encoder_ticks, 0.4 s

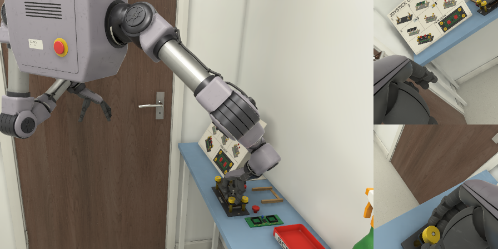R joints -31 57 94 97 -49 -83, 252 -469 866, -1 -1 -100, 46 89 -1, 26, tips 16 26 124, 22 67 126, 5 67 125, -12 41 57, -27 39 52. L joints -17 -1 139 25 -94 -38, 319 189 1018, 0 -1 -100, -70 72 0, 96, tips 15 12 123, 26 -105 124, 5 -106 125, -16 -106 122, -40 -102 103. Torso joints 615. Base. Camera -721 -684 1484, 87 37 -34, 41 -91 6
1700,2697,3118,3155,1489,1100,26,16,26,124,22,67,126,5,67,125,-12,41,57,-27,39,52,1851,2031,3632,2331,976,1610,96,15,12,123,26,-105,124,5,-106,125,-16,-106,122,-40,-102,103,615,0,0,2048

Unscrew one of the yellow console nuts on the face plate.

1547,2675,3233,2816,1818,1700,31,15,24,124,23,69,125,5,69,125,-12,40,65,-27,38,59,1851,2031,3632,2330,976,1609,96,15,12,123,26,-105,124,5,-106,125,-16,-106,122,-40,-102,103,615,0,0,2048
